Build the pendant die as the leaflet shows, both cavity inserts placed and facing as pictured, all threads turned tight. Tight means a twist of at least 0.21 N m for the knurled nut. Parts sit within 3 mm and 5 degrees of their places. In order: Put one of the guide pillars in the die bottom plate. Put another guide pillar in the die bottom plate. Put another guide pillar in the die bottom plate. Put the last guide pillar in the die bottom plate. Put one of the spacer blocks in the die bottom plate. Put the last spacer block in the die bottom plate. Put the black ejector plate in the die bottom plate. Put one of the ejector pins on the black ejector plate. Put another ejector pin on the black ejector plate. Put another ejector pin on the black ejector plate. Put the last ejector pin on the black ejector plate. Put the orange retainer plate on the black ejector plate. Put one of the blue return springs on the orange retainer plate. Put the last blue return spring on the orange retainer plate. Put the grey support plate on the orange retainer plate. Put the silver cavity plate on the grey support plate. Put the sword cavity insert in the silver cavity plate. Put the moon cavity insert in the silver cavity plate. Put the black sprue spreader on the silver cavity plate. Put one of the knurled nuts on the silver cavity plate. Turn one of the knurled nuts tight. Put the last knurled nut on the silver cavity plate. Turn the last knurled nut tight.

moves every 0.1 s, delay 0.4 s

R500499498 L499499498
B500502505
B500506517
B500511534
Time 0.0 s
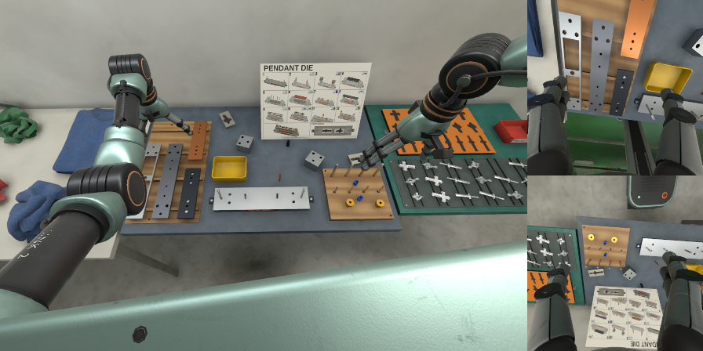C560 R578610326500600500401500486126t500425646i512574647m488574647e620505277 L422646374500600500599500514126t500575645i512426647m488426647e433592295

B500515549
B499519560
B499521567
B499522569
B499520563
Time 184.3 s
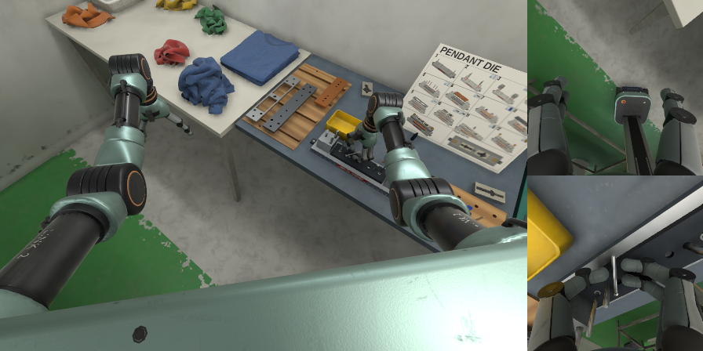C560 R585674374497600498534500406015t500483629i512515630m488516631e580606295 L422646374500600500599500514126t500575645i512426647m488426647e433592295

Rt500505500i500496500m500495500
Ri500495500
Rt500504500i500495500m500495500
Rt500503500i500495500m500495500
Rt500503500i500495500m500495500
R500500499t500503500i500495500m500495500
Rt500499500i500501500m500500499
Rt500501498i500500499m500499498
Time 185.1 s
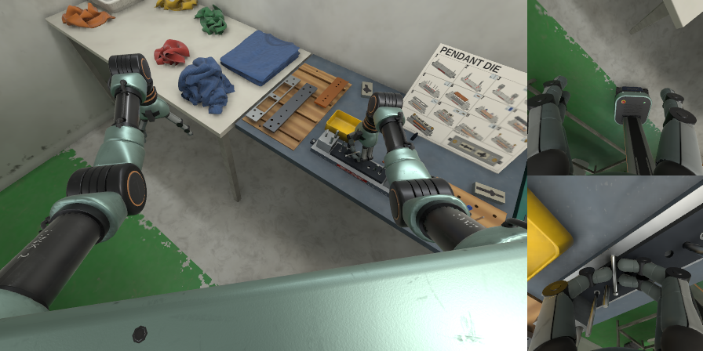C560 R585674374497600498534500406006t500488629i512511630m488511631e580607295 L422646374500600500599500514126t500575645i512426647m488426647e433592295

Rt500502498i500499499m500498498
hold
hold
Rm500498500
hold
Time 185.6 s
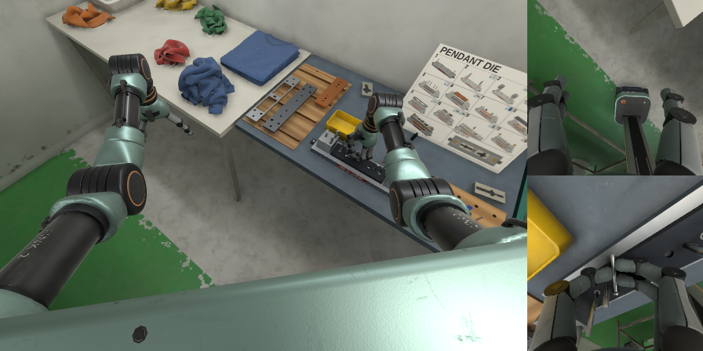C560 R585674374497600498534500406002t500489629i512508630m488508630e580606296 L422646374500600500599500514126t500575645i512426647m488426647e433592295

hold
hold
hold
R500500499
hold
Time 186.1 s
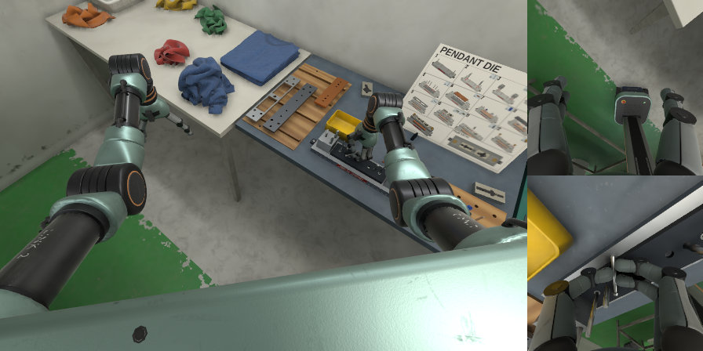C560 R585674374497600498534500406001t500490629i512508630m488508630e580606295 L422646374500600500599500514126t500575645i512426647m488426647e433592295

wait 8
R500499499
R500498499
R500497499i500498499m500498499
R500496498t500502499
R500495498
R499493499
R499493499
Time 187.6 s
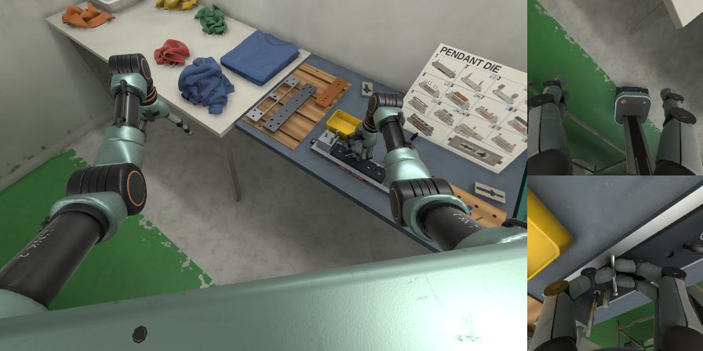C560 R585674374496600498534500406000t500490629i512508630m488507630e580606295 L422646374500600500599500514126t500575645i512426647m488426647e433592295

R500495499
R500497498
hold
hold
R500484499
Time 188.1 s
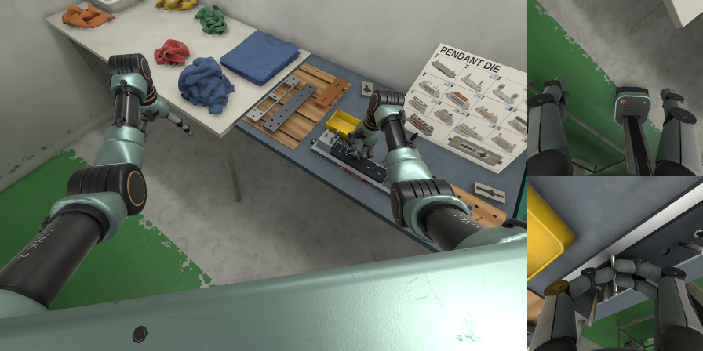C560 R585672374496600498534500406000t500490629i512507630m488507630e581607295 L422646374500600500599500514126t500575645i512426647m488426647e433592294

R500468499501500500500
R500455499502499499500
R501452500505497498500
R503468502514489494500
R505492503523482490500
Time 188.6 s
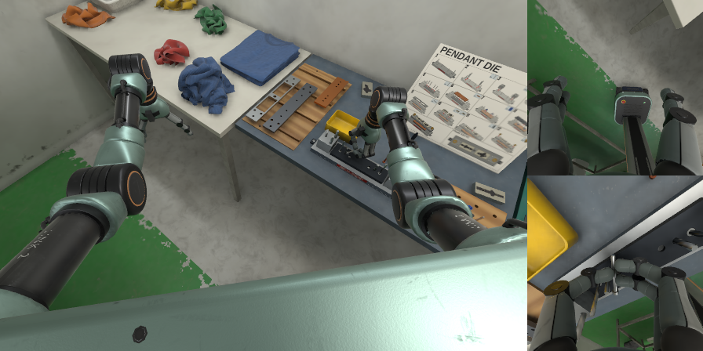C560 R585667374497600499534500406000t500490629i512507630m488507630e581607294 L422646374500600500599500514126t500575645i512426647m488426647e433592294

R504500501527478487500
R503496498526476486500
R501492496525475485500
R499490495524475484500
R497489494522474483500
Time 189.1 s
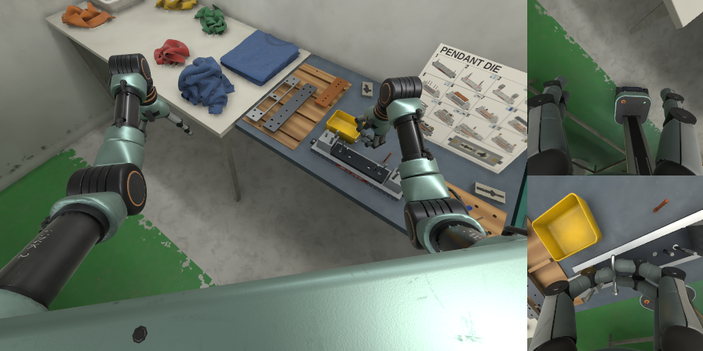C560 R587653375506597524553518417000t500490629i512507630m488507630e588611285 L422646374500600500599500514126t500575645i512426647m488426647e433592294

R496488493521474482500
R495489493521475482500
R495491494521474480500
R495492496522475481500
R495493497523476483500
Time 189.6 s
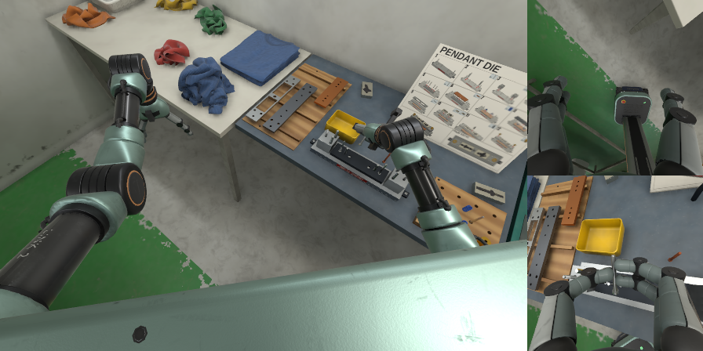C560 R587648375509574567590523462000t500490629i512507630m488507630e598617260 L422646374500600500599500514126t500575645i512426647m488426647e433592295

R494494497526481491500
R494495497527485501500
R493499496525488507500
R494501495522493509500
R496510495517496509500
